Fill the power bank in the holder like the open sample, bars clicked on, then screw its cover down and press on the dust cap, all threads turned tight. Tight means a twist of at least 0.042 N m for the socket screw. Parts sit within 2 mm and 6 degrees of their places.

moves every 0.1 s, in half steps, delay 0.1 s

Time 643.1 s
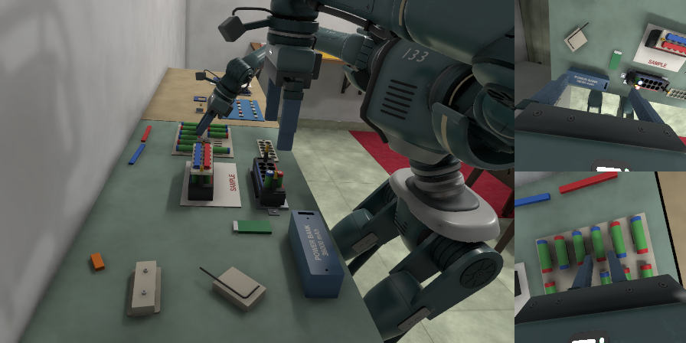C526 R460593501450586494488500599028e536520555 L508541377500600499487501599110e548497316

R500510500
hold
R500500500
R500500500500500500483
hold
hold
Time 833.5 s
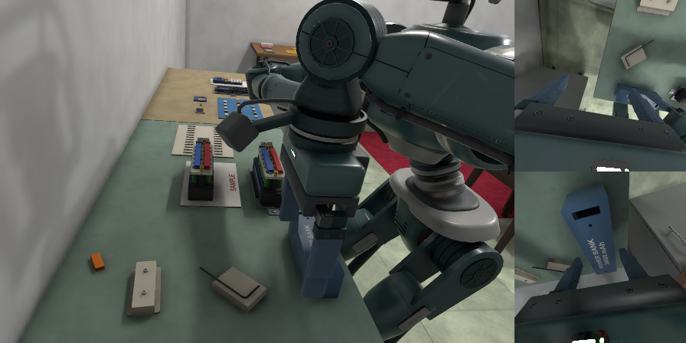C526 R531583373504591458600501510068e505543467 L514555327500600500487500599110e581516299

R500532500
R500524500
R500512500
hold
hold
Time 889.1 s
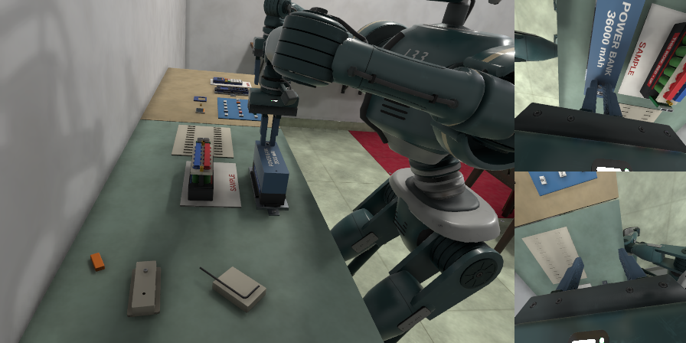C526 R509555518500600500599500512065e564521566 L509575448500600499402499478012e515509375

L500500502500382500500
L500500500500380500500
L500500500500380500500
L498500500500382500500
L500500500498380500500
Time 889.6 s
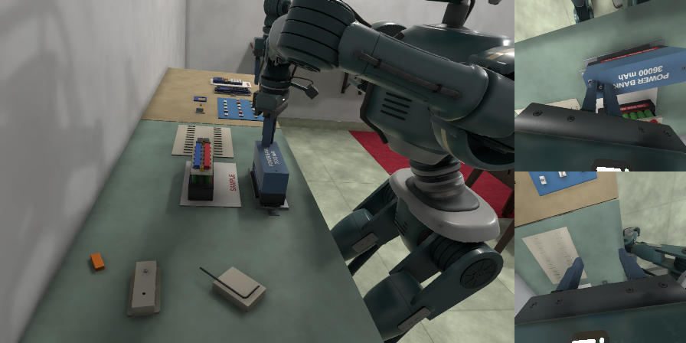C526 R509555518500600500599500512065e564521566 L509575448499600499477499403012e516504377

L500500498498380500500
L500500500500380500500
L500500500500380500500
L500500500500380500500
L500500500500380500500e513466513
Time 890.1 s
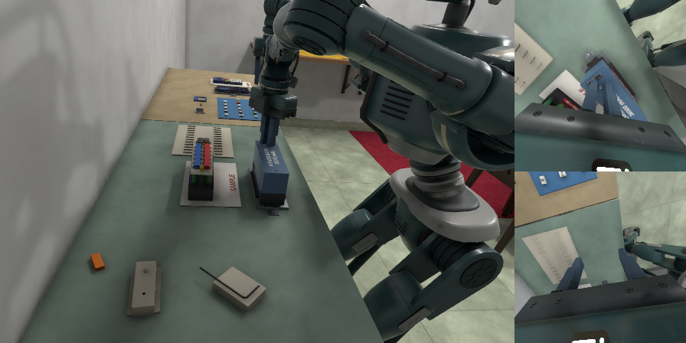C526 R509555518500600500599500512065e564521566 L509575448499600499578500437012e518498378

L500500498500408500500
L500500498498456500500
L500500500
hold
hold
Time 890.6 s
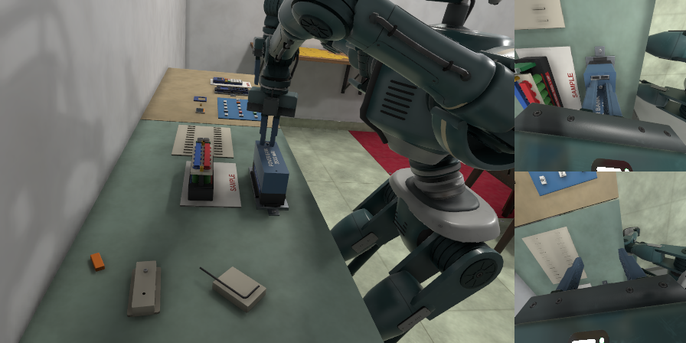C526 R509555518500600500599500512065e564521566 L509575448500600498599500486012e520493381

L500500500502500500487
hold
hold
hold
L498500500500526500500
L498500500500574500500
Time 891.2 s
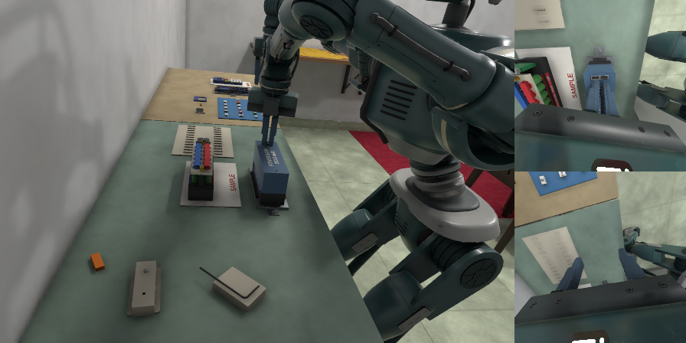C526 R509555518500600500599500512065e564521566 L509575448500600499599500486005e520493380

L498500500500608500500
L498500500500618502500
L498500500500620502500
L498500502500618500500
L500500502500620500500
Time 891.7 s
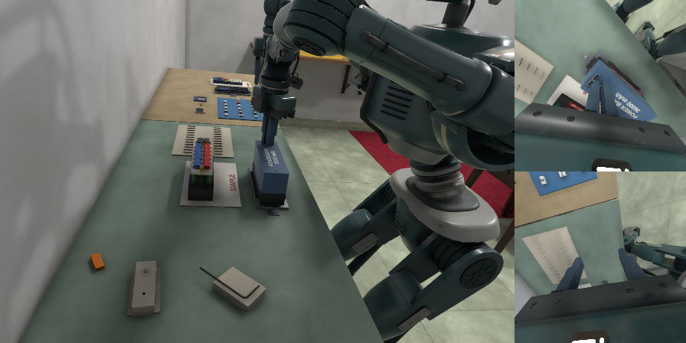C526 R509555518500600500599500512065e564521566 L509575448499600499548499412005e517499378

L500500502500620500500
L500500502502618500500
L500500500502620500500
L500500500500620500500
L500500500500620500500
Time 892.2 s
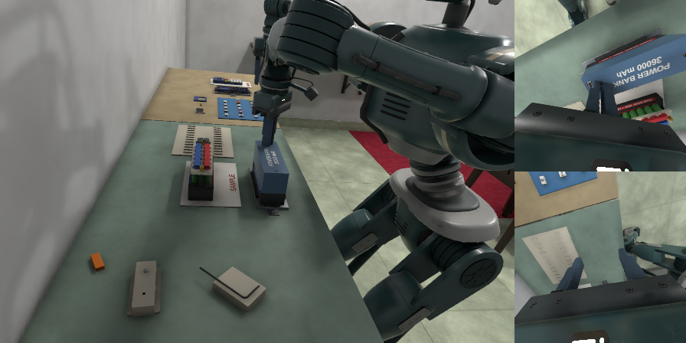C526 R509555518500600500599500512065e564521566 L509575448499600499443499418005e515505376

L500500500500618500500
L500500500500620500500
L500500500500620498500
L500500500500620498500
L500500500500620500500
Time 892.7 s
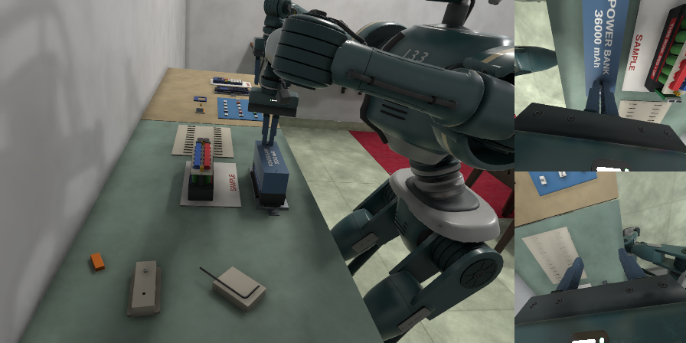C526 R509555518500600500599500512065e564521566 L509575448499600499401500516005e514510375

L500500500500618500500e500502502
L500500500500620500500
L500500500500620500500
L500500500500620500500
L500500500500620500500
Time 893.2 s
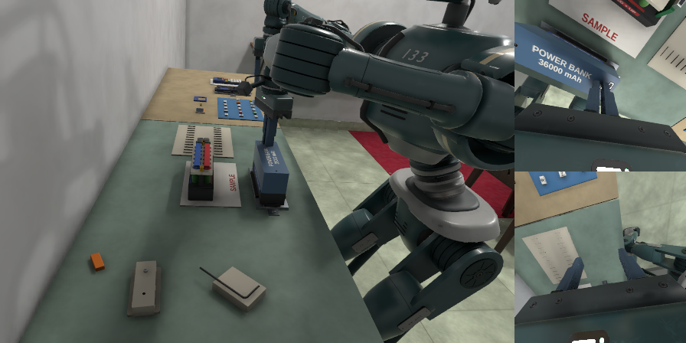C526 R509555518500600500599500512065e564521566 L509575448500600499472501596005e514513375

L500500500500620500500
L500500500500620500500
L500500500500620500500
L498500500500618498500
L498500500500594500510
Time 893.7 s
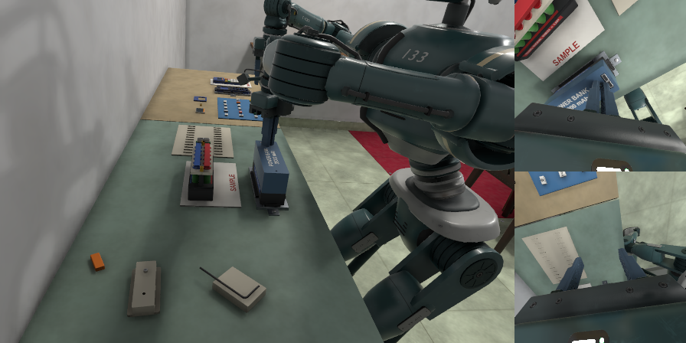C526 R509555518500600500599500512065e564521566 L509576448499600499574501567005e514516375

L500500500500546500508
hold
hold
hold
hold
L500500500500474500500
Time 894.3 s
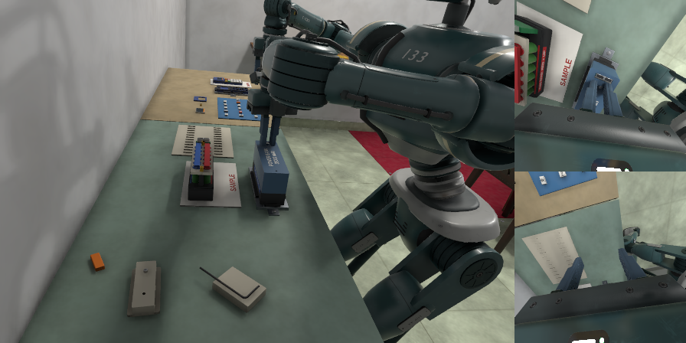C526 R509555518500600500599500512065e564521566 L509576448499600499595501531013e514517375

L500500500500426500500
L500500500498394500500
L500500500498382500500
L500500500500380500500
L500500500500380500500e502482500
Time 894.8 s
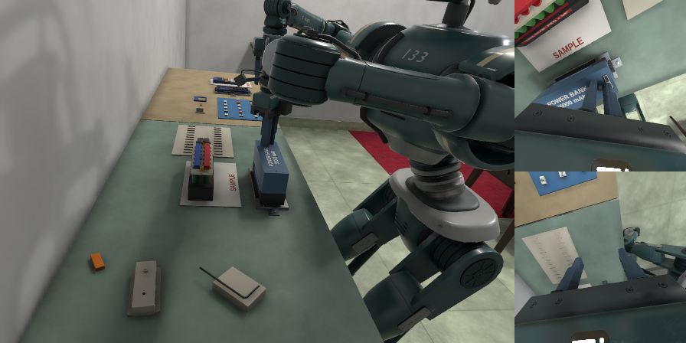C526 R509555518500600500599500512065e564521566 L509575448500600498543502590013e514516375

L500500500500380500500
L500500500500382500500
L502500500500382500500
L500500500500382500500
L500500502500380500500
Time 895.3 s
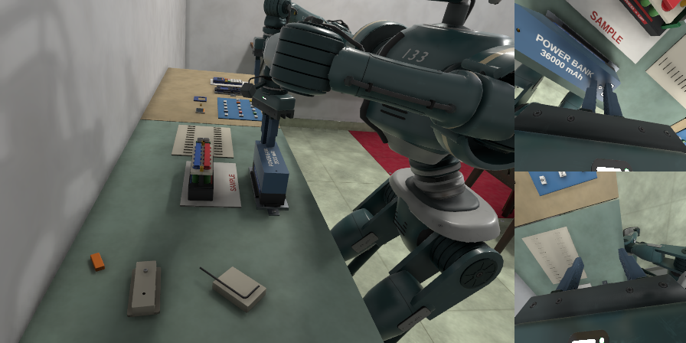C526 R509555518500600500599500512065e564521566 L509575448500600499438501578013e514512375

L500500500500380500500
L500500500500380500500
L500500500500382500500
L500500500500380500500
L500500500500380500500
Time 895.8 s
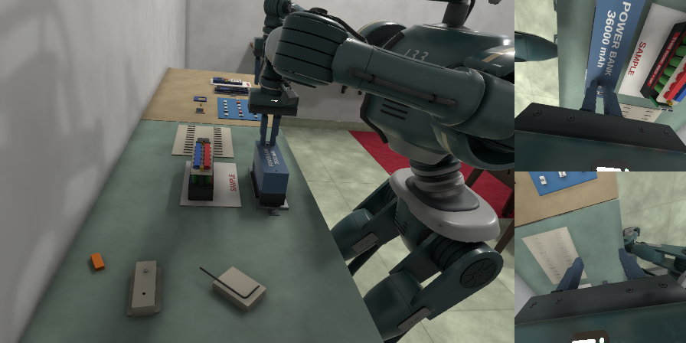C526 R509555518500600500599500512065e564521566 L509575448499600499402499478013e515509375

L500500500498382500500
L500500500498380500500e506474510
L498500500500380500500
L498500500500382500500
L500500500500382500500
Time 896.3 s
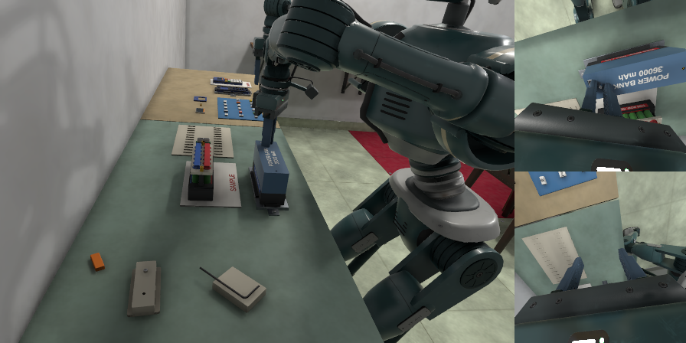C526 R509555518500600500599500512065e564521566 L509575448499600499477499403013e516504377

L500500500500380502500
L500500498500380500500
L500500498500380500500
L500500500500380500500
L502500500500382500500
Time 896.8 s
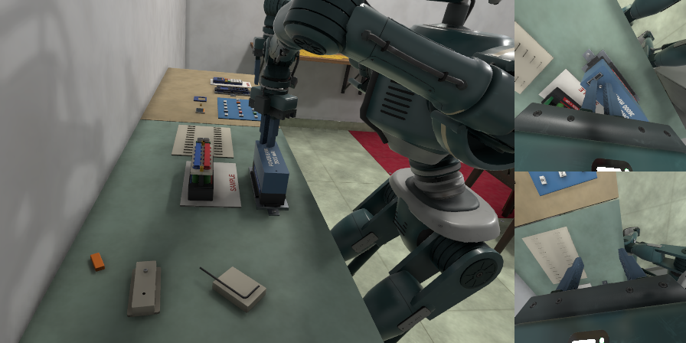C526 R509555518500600500599500512065e564521566 L509575448499600499578500437013e518498378

L500500500500408500500
L500500500500454500500
hold
hold
L500500500500500500487
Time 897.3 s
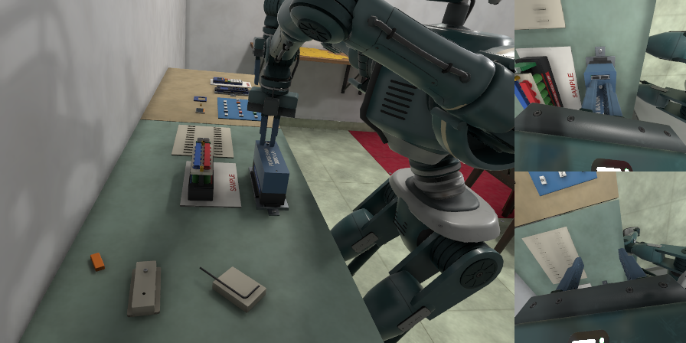C526 R509555518500600500599500512065e564521566 L509575448499600499599501486013e519494380

hold
hold
hold
L498500500500508500500
L498500500500548500500
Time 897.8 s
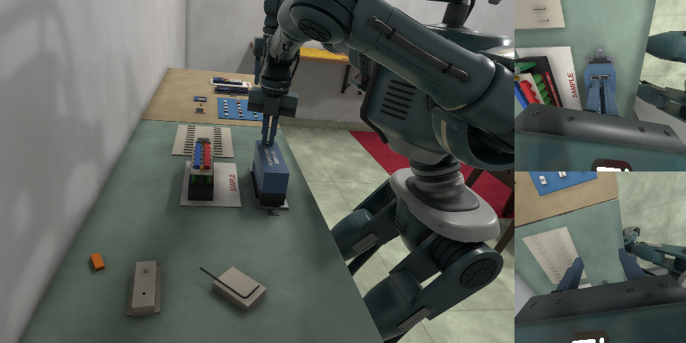C526 R509555518500600500599500512065e564521566 L509575448499600499599501486005e519494380

L498500500500588500500
L498500500500606500500
L500500500500610500500
L500500502500610500500
L500500502500606500500
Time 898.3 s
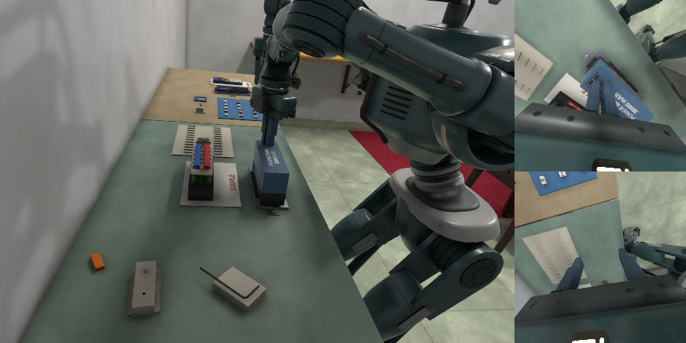C526 R509555518500600500599500512065e564521566 L509575448499600499554500416005e517499378

L500500500500580500500
L500500500500554500500
L500500500500540500500
L500500500500536500500
L500500500500536500500
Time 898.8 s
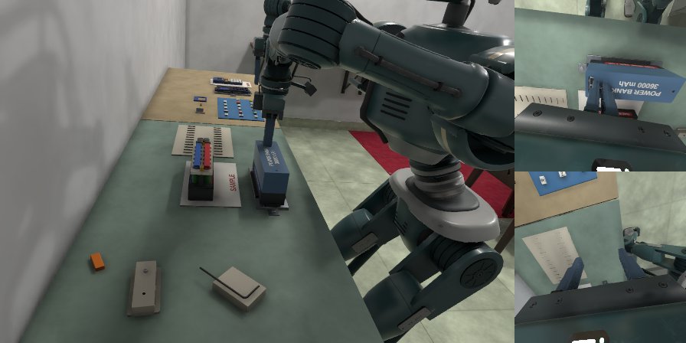C526 R509555518500600500599500512065e564521566 L509575448499600499496499400005e516503377

L500500500500542500500
L500500500500568500500
L500500500500590500500
L500500500500576500500
L500500500500552500500
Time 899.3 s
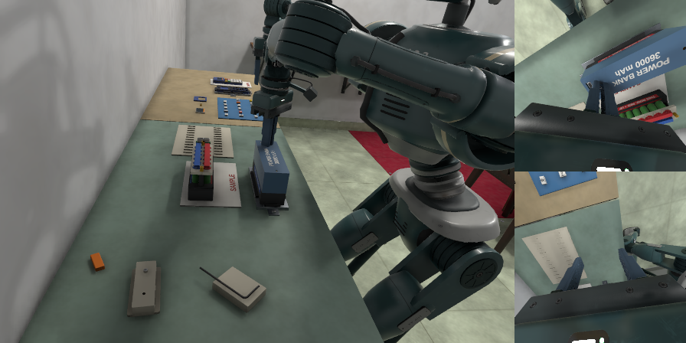C526 R509555518500600500599500512065e564521566 L509575448499600499440499420005e515506376

L500500500500540500500
L500500500500536500500
L500500500500536500500
L500500500500536500500
L500500500500536500500
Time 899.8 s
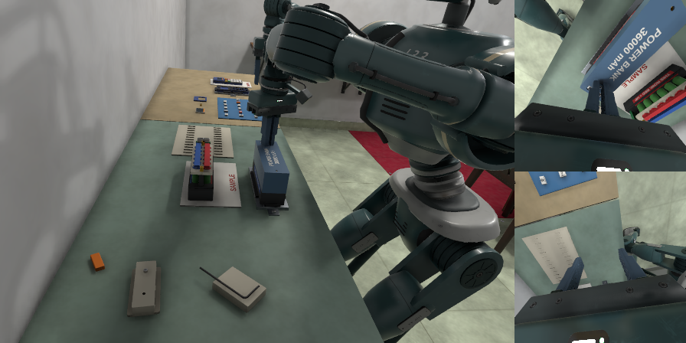C526 R509555518500600500599500512065e564521566 L509575448499600499415499447005e515508376

L500500500500496500500
hold
hold
hold
hold
L500500500500510500500
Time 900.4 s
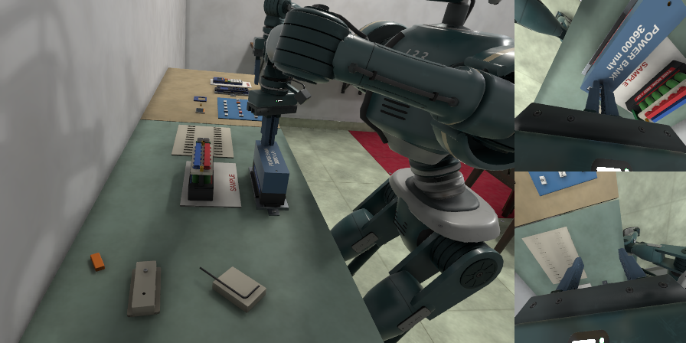C526 R509555518500600500599500512065e564521566 L509575448499600499414499449005e515508376

L500500500500522500500
L500500500500528500500
L500500500500528500500
L500500500500528500500
L500500500500526500500
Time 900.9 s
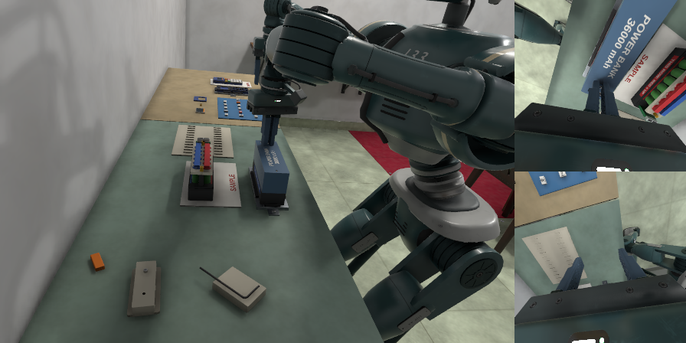C526 R509555518500600500599500512065e564521566 L509575448499600499406499466005e515509376

L500500500500520500500
L500500500500514500500
L500500500500510500500
L500500500500510500500
L500500500500510500500
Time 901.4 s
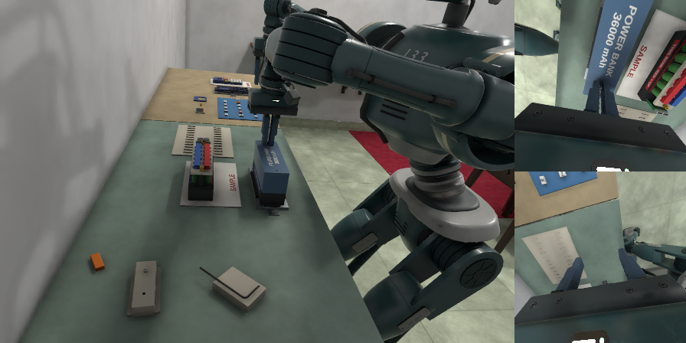C526 R509555518500600500599500512065e564521566 L509575448499600499402499482005e515509376

L500500500500510500500
L500500500500508500500
L500500500500508500500
L500500500500510500500
L500500500500510500500
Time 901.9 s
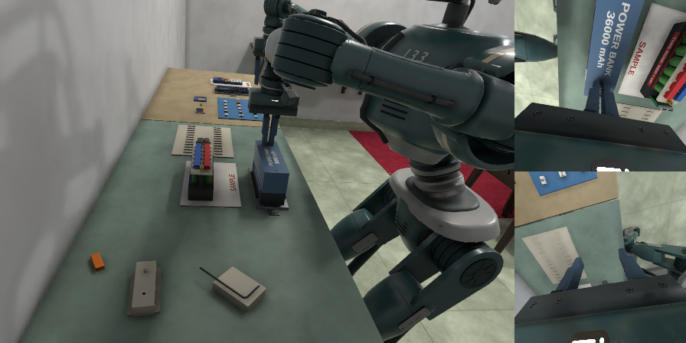C526 R509555518500600500599500512065e564521566 L509575448499600499400499490005e514510376

L500500500500510500500
L500500500500510500500
L500500500500516500500
L500500500500524500500
L500500500500528500500
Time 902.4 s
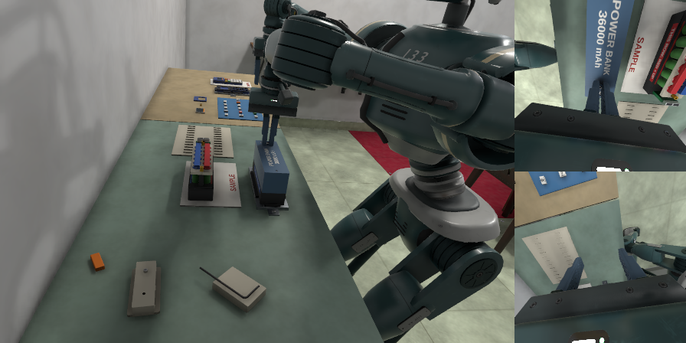C526 R509555518500600500599500512065e564521566 L509576448499600499400499502005e514510376

L500500500500528500500
L500500500500528500500
L500500500500526500500
L500500500500516500500
hold
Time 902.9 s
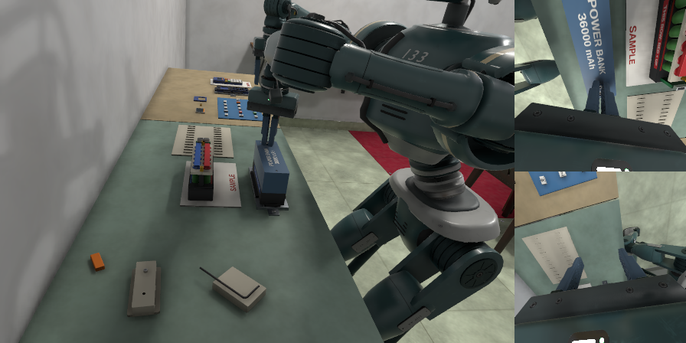C526 R509555518500600500599500512065e564521566 L509576448499600499404500527005e514511375

hold
L500500500500512500500
L500500500500524500500
L500500500500528500500
L498500500500526500500
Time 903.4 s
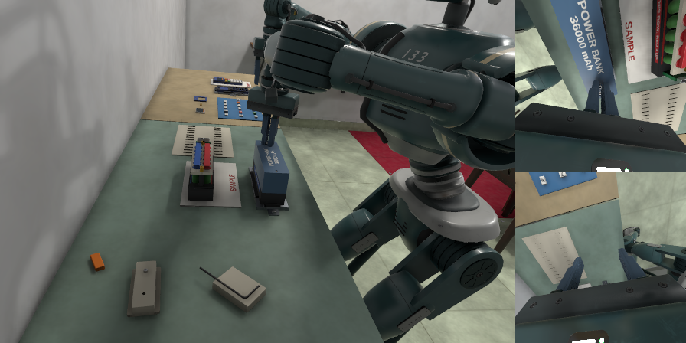C526 R509555518500600500599500512065e564521566 L509576448499600499407500538005e514512375

L498500500500528500500
L498500498500528500500
L498500498500528500500
L498500498500528500500
L498500500500526500500
